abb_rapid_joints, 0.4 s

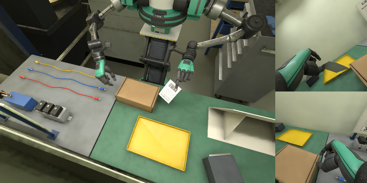R joints 44 50 -43 103 64 -52 48, 547 -132 148, -1 57 -82, 100 2 0, 13, tips 15 28 125, 15 67 125, 6 44 75, -10 40 66, -21 39 60. L joints 43 78 -64 137 -15 -56 92, 487 216 197, 67 -2 -74, -74 2 -67, 6, tips 15 -44 124, 13 -85 125, 7 -45 62, -10 -43 56, -22 -42 51. Torso joints 343. Base. Camera 946 191 783, -50 -22 -84, -35 94 -3
T_ROB_R: MoveAbsJ [43.9,50.2,-43.2,102.7,63.9,-52.5,47.9], vmax, fine, tool0;
T_ROB_R: g_MoveTo 12.9;
T_ROB_R: Set_thumb [14.9,27.5,124.6];
T_ROB_R: Set_index [15.3,66.8,125.4];
T_ROB_R: Set_middle [5.7,44.0,74.7];
T_ROB_R: Set_ring [-9.7,39.8,66.3];
T_ROB_R: Set_little [-21.5,39.3,59.8];
T_ROB_L: MoveAbsJ [43.2,77.7,-63.9,137.3,-14.6,-56.3,92.2], vmax, fine, tool0;
T_ROB_L: g_MoveTo 6.0;
T_ROB_L: Set_thumb [15.3,-43.8,123.6];
T_ROB_L: Set_index [12.6,-84.8,125.4];
T_ROB_L: Set_middle [6.6,-44.8,62.4];
T_ROB_L: Set_ring [-10.0,-43.3,55.6];
T_ROB_L: Set_little [-21.5,-42.2,51.0];
Set_torso [343.2];
Set_base [0.0,0.0,0.0];

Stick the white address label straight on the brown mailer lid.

T_ROB_R: MoveAbsJ [43.7,50.1,-43.1,102.4,64.2,-52.0,47.7], vmax, fine, tool0;
T_ROB_R: g_MoveTo 12.6;
T_ROB_R: Set_thumb [14.7,26.8,124.6];
T_ROB_R: Set_index [15.1,66.7,125.4];
T_ROB_R: Set_middle [5.6,44.2,74.8];
T_ROB_R: Set_ring [-9.8,39.9,65.8];
T_ROB_R: Set_little [-21.1,39.4,59.5];
T_ROB_L: MoveAbsJ [42.2,67.2,-65.6,135.8,-21.9,-66.3,88.4], vmax, fine, tool0;
T_ROB_L: g_MoveTo 6.5;
T_ROB_L: Set_thumb [15.2,-43.6,123.5];
T_ROB_L: Set_index [12.6,-85.0,125.4];
T_ROB_L: Set_middle [6.5,-44.8,62.3];
T_ROB_L: Set_ring [-10.3,-42.7,55.8];
T_ROB_L: Set_little [-21.7,-42.2,51.2];
Set_base [0.0,-0.1,0.0];
